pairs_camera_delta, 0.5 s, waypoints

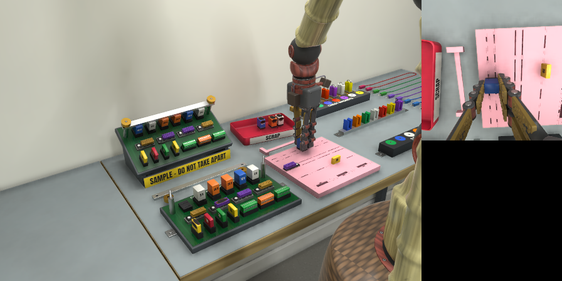R 278 0 1142, 9 88 46, 51 36 -78, 26. Base. Camera 589, -6 -89 -46

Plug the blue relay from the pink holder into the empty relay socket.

position x=-1 y=-17 z=-6 rotation rx=+0.6 ry=-0.1 rz=+0.0 grip=-10 | base forward=+0 left=+0 turn_left=+0.0
